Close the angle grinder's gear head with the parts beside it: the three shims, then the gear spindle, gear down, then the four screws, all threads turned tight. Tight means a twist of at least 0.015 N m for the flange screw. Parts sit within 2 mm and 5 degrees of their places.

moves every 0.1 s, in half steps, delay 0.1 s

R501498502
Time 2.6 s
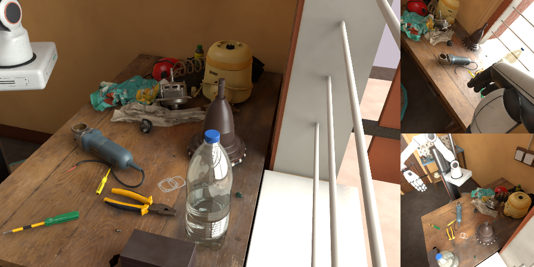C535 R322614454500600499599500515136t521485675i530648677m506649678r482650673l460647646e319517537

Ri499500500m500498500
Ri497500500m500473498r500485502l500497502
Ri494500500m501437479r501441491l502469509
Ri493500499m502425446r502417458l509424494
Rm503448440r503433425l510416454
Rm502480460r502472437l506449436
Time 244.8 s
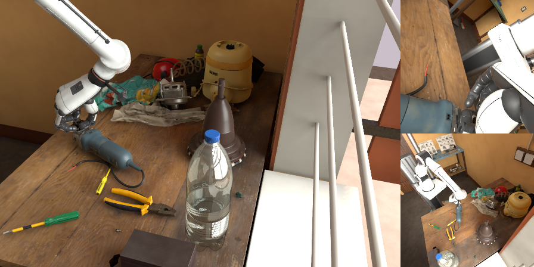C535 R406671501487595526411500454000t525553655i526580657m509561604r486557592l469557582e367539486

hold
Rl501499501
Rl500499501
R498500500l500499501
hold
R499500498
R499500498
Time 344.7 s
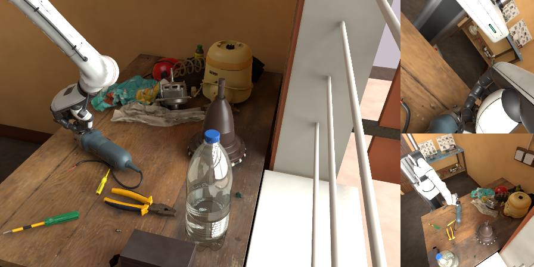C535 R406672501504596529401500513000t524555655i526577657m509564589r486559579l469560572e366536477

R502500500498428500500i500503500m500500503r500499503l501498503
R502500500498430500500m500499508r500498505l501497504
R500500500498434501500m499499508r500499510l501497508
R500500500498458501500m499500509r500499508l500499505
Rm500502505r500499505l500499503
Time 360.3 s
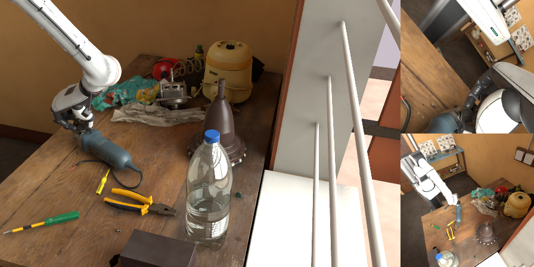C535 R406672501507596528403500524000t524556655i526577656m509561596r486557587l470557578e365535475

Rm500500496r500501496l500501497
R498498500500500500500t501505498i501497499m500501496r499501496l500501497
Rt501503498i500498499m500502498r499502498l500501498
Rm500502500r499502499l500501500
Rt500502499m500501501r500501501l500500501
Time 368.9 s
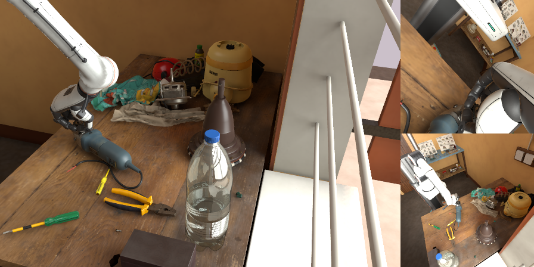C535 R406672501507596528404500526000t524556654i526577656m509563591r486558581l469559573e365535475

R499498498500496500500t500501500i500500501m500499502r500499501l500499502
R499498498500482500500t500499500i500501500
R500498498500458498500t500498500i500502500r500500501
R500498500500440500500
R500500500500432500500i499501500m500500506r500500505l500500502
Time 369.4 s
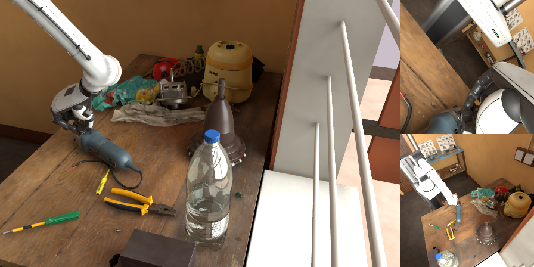C535 R406672501502595530400500505000t524554655i527579656m509562592r486558582l469558575e367537479

R502500500498432500500t500499500m500500509l500500504
R502500500498430500500m500500509l500500505
R502500500498448501500m499500506r500500503l502497505
R500500500498476501500r500500503l501498505
Rm500501503r500500503
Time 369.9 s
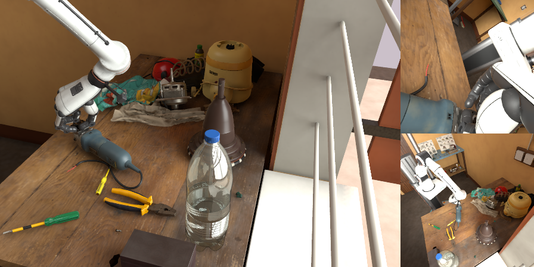C535 R406672501486595526413500451000t524553655i526580656m509561603r486557589l470556582e368540487

Rm500501502r499500503l500500502
Rr499500503
Rt500505500i500495500
R498498500500502500500
R496498499500518500500t500505500i500495500r500500501
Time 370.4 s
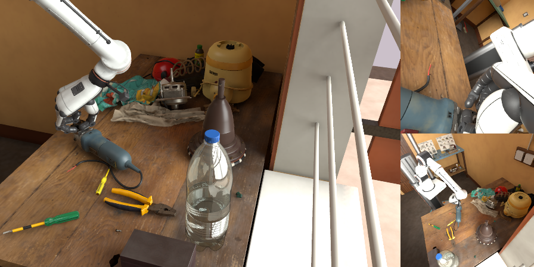C535 R406672501485596525413500451000t524556655i526578657m509562605r486557593l470556584e368540487

R496500499500544498500t500500499i500498499
R495500497500562498500t501503497i501497497m500500498r500500498l501500498
R494500499500568500500t501505496i501495496m500500495r500500496l501501496
R496498499502568500500t501506497r500500496
R496498499502568499500i501495498m500500495r500500496l501501496
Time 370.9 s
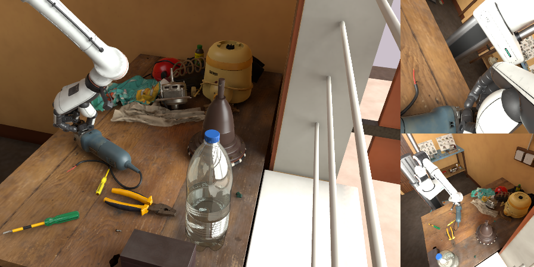C535 R406672501499596528400500497000t524556654i526577656m509562601r486557590l470556581e367537478

R497498497502552499500m500500496r500501496l501501497
R499498498502526500500m500500496r500501496l501501497
Rm500500496r500501496l500501497
Rm500500496r500501496l500501497
R498498500m500500496r500501496l500501497
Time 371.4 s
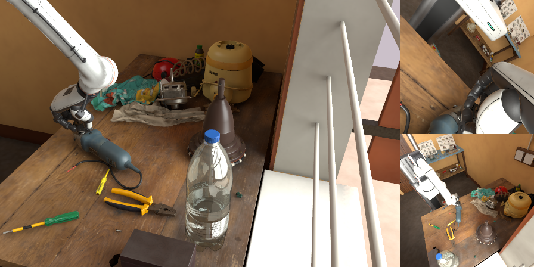C535 R406672501507596528404500527000t524556655i527577657m509562594r486558584l470558576e365535475

Rm500501496r500501497l500501497
R498498500500498498500t500503499i500497499m500500499r500500499l500500499
Rt500501500i500501500m500500503r500499502l500499502
R499498498500482500500t500499500m500500503
R499498498500456500500t500498500i500502500m500500502
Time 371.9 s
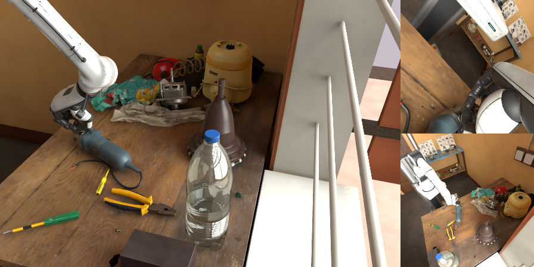C535 R406672501507596528403500525000t524556655i526577657m509562593r486558583l469558575e365535475

R500500498500438500500i500502500
R502500500500432500500m500500503r500500502l501500502
R502500500498432501500r500501505l500500503
R502500500498432501500i499500500m500500508r500500505l500500504
R502500500498448500500i499500500m500500508r499501505l500499502
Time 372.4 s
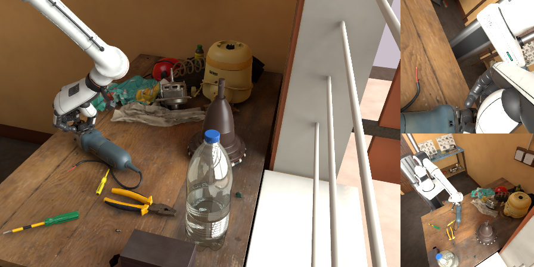C535 R406672501490595528406500466000t524554655i526580657m509562596r486558587l469558578e368540485

R500500500498474500500m499500507r499500503l500500502
Rr500500503l500500502
Rl500500502
Rt501499499m500500501r500499502
Rt501505500i501495500r500499502l501498503
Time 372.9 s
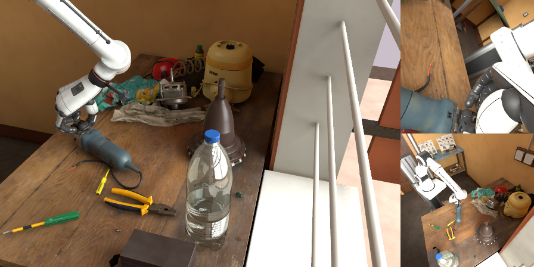C535 R406672501485596525413500450000t524553655i526580657m509562605r486558592l469557582e368540487

R498498500500502500500t500505500
R498498500500518500500i501495500
R496500499500544498500t500501499i500498499
R495500497500562498500t500503497i500496497m500500498r500501498l501500498
R497500497500570500500t501505496i501495496m500500495r500500496l501501496
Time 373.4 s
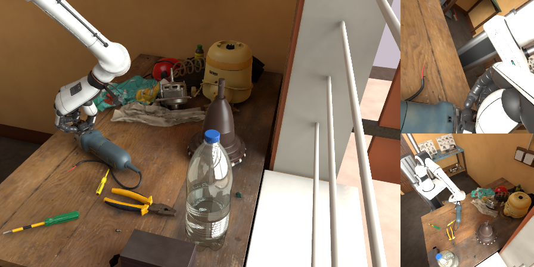C535 R406672501494596528403500477000t524555655i526577657m509561604r486557593l470556584e368539482

R496498499502568500500t501506497r500500496
R496498499502568499500m500500495r500500496l501501496
R496498499502554499500m500500496r500500496l501501497
R497498497502524500500m500500496r500500496l501501497
R499498498m500500496r500501496l500501497
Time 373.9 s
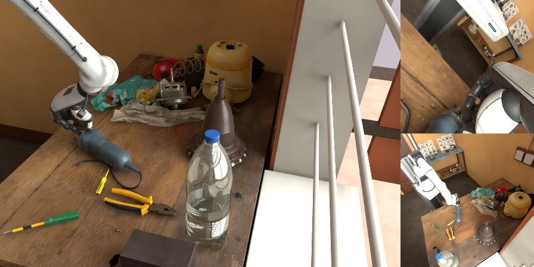C535 R406672501508596527404500528000t525555655i527577656m509562597r486557587l470557578e364535475

Ri500496498m500500496r500501496l500501497
R498498500500500498500t501503498i500497499m500500496r499501496l500501497
Rm500501497r499501498
Rm500501499r499502499
R498498500500498500500t500502499i500499499r500501500l500500501
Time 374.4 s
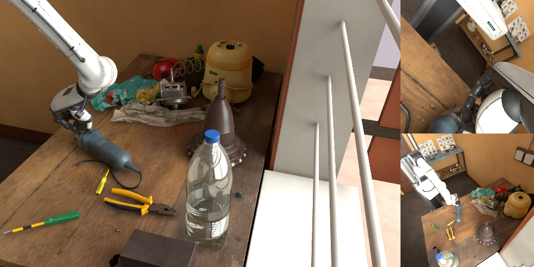C535 R406672501508596528404500528000t525555655i526577656m509563591r486559582l469559574e364534475

Rt500501500i500501500m500499501r500499501
R500498498500482500500t500499500
R500498498500456500500t500498500i500502500
R500500498500438500500m500500502r500500502l501499501
R502500500500432500500i500502500m500500507r500499506l501497504
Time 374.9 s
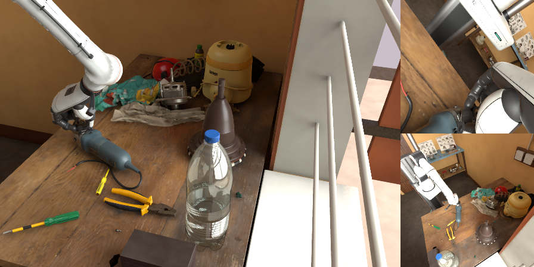C535 R406672501500596529400500499000t525554655i526579656m509562593r486558583l469558575e366537479

R502500500500430500500m500500506l500499503
R502500500498432501500m500500503r500500506l500499502
R502500500498448500500m500500503r500501505l500500502
R500500500498474500500m500500503r500500503
Rm500500503r500500502l501500502
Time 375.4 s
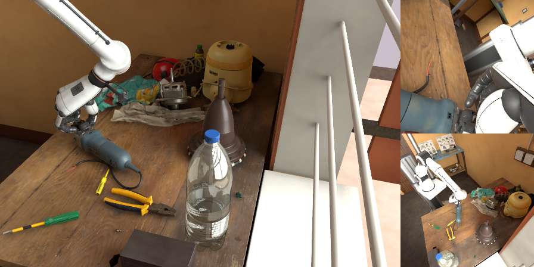C535 R406672501486596526413500450000t525553655i526580656m509561600r486557592l469556580e368540487

Rm500500503l501500502
Rm500500503r500500501l500500502
R498498500500502500500t500505500i500495500m500501504r500500501l500499504
R498498500500504500500
R498498500500518500500t500505500i500495500
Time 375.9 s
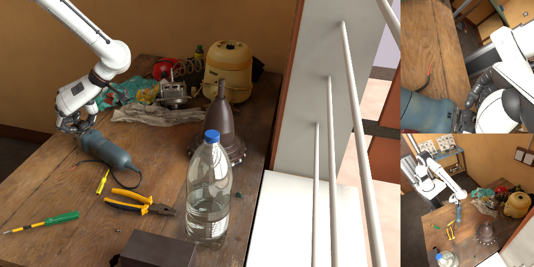C535 R406672501486596525413500451000t525556655i526578657m509562605r486557594l469555584e368540487

R496500499500544500500t500501499i500499499m499500500l501500500
R495500497500562500500t500503497i501497497m500500497r500500497l501501498
R494500499500568498500t501505496i501495496m500499495r500500496l501501496
R496498499500570498500r500500496
R496498499502568499500m500500495r500500496l501501496
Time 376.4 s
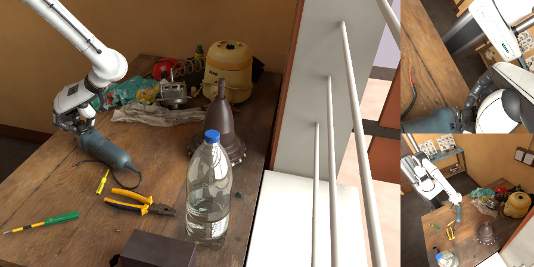C535 R406672501501596528400500504000t525556654i526577656m509561601r486557590l470556581e366537478

R496498499502554500500i501495498m500500495r500500496l501501496
R497498497502526500500m500500496r500500496
Rm500500496r500501496l500501497
R498498500m500500496r500501496l500501497
Rm500500496r500501496l500501497
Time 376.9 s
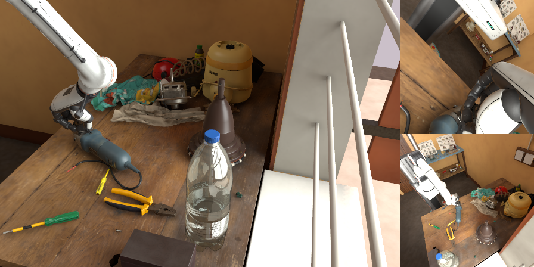C535 R406672501508596527404500529000t525555655i526577656m509561594r486558584l470558576e364535475

Rm500501496r499501497l500501497
Rt500505498i500496498m500501498
R499498498500498498500t500502499i500499499m500500501r500500501l500500501
R499498498500492498500t500499500i500501500m500499502
R500498498500468500500t500498500i500501500m500499502
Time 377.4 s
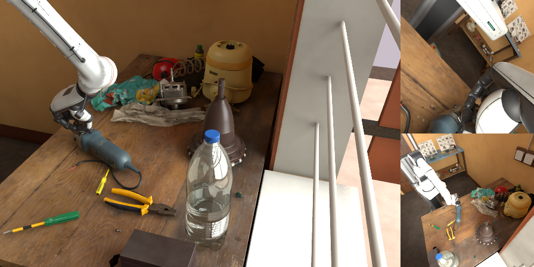C535 R406672501508596528403501526000t524556655i526578656m509562592r486558582l469559574e364534475

R500498498500444500500i500502500r500500501
R502500500500434500500m500501505r500499503l501498503
R502500500500432502500m500500507r500499506l501498505
R502500500498432501500m500500504r500499506l500500505
R502500500498436500500m500500503r500500506l500500504
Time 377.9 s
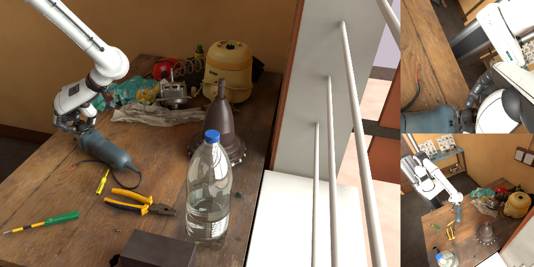C535 R406672501490595528406500467000t524554655i526580656m509561598r486557588l470557579e368539484

R500500500498460500500m499500503r499501504
Rr500500503l500500502
Rm500500503r500500502l500499502
R498498500m500500503
Rt500503500i500498500m500501504l501499502
Rt500505500i500496500
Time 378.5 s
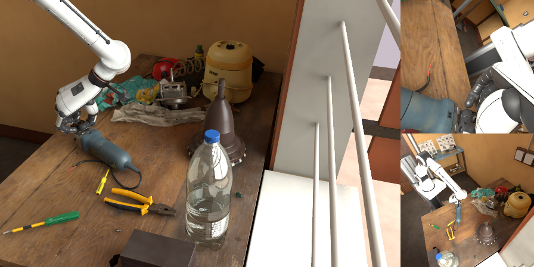C535 R406672501486596525413500451000t524554655i526580656m509561603r486557593l469556583e368540487

R498498500500508500500i500496500
R496498499500532500500t500499500i500499500
R496500499500556500500t500501498i500498498
R495500497500568500500t501504497i501496497m500500496r500501496l500500497
R497498497500570498500t501506497i501495497r500500496l501500496
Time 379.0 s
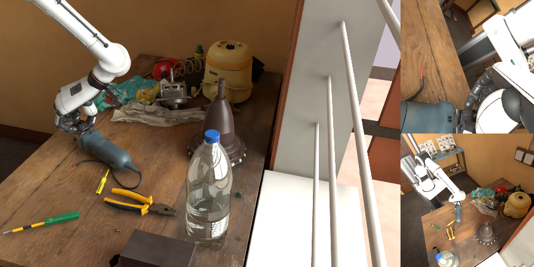C535 R406672501493596528402500478000t524556654i526578656m509562605r486557593l470556584e368539481

R496496499502568499500m500500495r500500496l501501496
R496496499502566499500m500500495r500500496l501501496
R496498499502542500500r500500496
Rm500500496r499501496l500501497
Rm500500496r499501496l500501497
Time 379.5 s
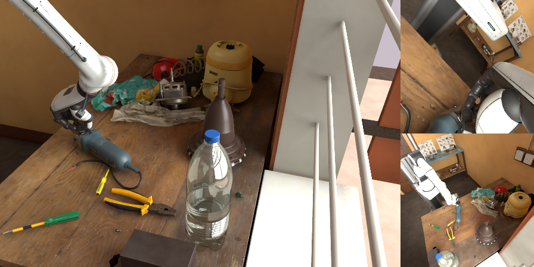C535 R406672501508596527404500529000t524556655i526578656m509562597r486557586l470557578e364535475

hold
Rt501505498i501496499m500500498r500500498l500500498
R499498498500498498500t500502499i500499499m500500501r500500501l500500501
R499498498500492498500t500499500i500501500m500500502r500500502
R499498498500470500500t500498500i500502500
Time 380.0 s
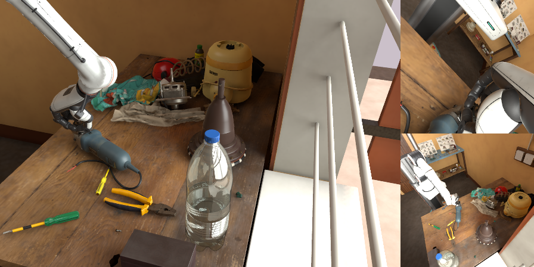C535 R406672501508596528403500526000t524556655i526578656m509562594r486558584l469558576e364535475

R500498498500446500500
R502500499500432500500m500500502r500500502l501499501
R502500500500430500500t500499500m500500503r500500503l500500502
R502500500498430500500i499500500m500502505r500501505l500500504
R502500500498434501500m499502505r500501505l500500504
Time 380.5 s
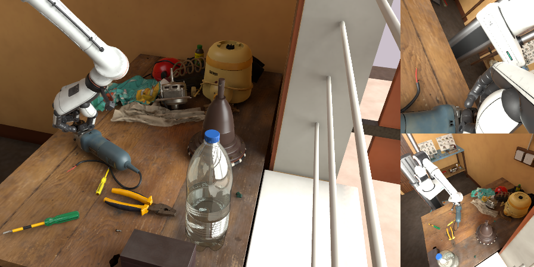C535 R406672501491595529406501467000t524554655i526580656m509562598r486558588l469558579e368539484

R501500502498460501500m500500503r500500503
R500500500498486500500m500500503r500500503l500500502
Rm500500503r500499502l500499502
Rr500499502
R498498500t500503500i500498500m500499503l501498502
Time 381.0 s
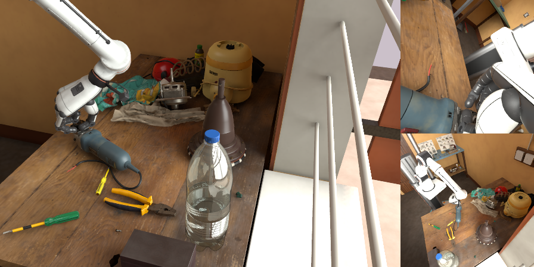C535 R406672501485596525413500450000t524554655i526580657m509563604r486557593l469556583e368540487

R498498500500502500500t500505500i500495500
R498498500500510500500i501495500
R496498499500532500500t500499500i500498500
R494500499500556500500t500502498i500498498m499500499r500500499l501500499
R495500497500568500500t501504497i501496497m500500496r500500496l501501497
R497498497500570498500t501505497m500499495l501501496
